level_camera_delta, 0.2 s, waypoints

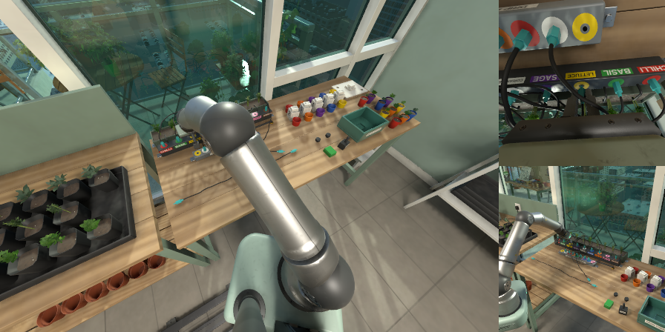R -282 585 591, -27 82 51, -88 0 -47, 13. Base. Head 11 56. Camera 664, 0 83 56, 100 0 0

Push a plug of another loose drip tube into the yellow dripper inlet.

R500517499498500498487 E501500
